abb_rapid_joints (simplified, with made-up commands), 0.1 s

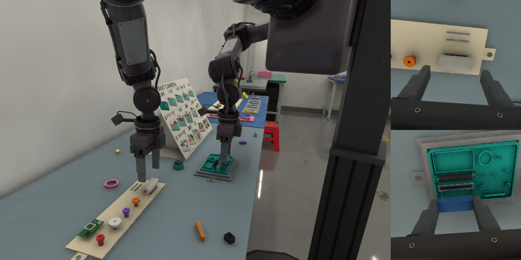R joints 75 -9 -116 99 -69 -18 -2, 239 85 64, 0 0 -100, 34 -94 0, 49. L joints 85 71 -122 113 -56 -15 -31, 346 324 68, 0 0 -100, 35 -94 0, 73. Torso joints 779. Base. Camera -124 741 391, 57 -76 -31, -80 -61 3
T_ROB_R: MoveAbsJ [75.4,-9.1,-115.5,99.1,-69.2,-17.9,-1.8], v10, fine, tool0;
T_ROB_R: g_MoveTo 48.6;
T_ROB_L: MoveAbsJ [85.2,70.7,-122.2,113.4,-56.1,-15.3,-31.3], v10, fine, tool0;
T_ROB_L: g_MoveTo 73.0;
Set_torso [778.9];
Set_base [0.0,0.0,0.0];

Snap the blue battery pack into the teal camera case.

T_ROB_R: MoveAbsJ [75.3,-9.0,-115.6,98.9,-69.1,-17.9,-2.0], v10, fine, tool0;
T_ROB_R: g_MoveTo 38.6;
T_ROB_L: MoveAbsJ [85.2,70.8,-122.2,113.4,-56.0,-15.3,-31.3], v10, fine, tool0;
Set_base [0.1,-0.1,0.0];
